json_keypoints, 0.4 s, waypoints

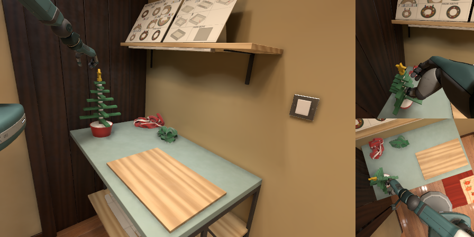R 333 481 444, -18 60 -78, 96 29 0, 32, tips 15 24 124, 21 70 125, 4 71 125. Base. Camera 413 -659 520, 35 88 -30, 93 -35 8
{"arm": {"points": [354.5, 409.2, 537.3, 307.7, 473.7, 443.9, 357.5, 488.9, 443.9], "thumb": [15.3, 23.5, 124.0], "index": [21.4, 70.1, 125.2], "middle": [3.7, 71.0, 125.4]}, "base": [0.0, 0.0, 0.000]}

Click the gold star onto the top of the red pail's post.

{"done": true}
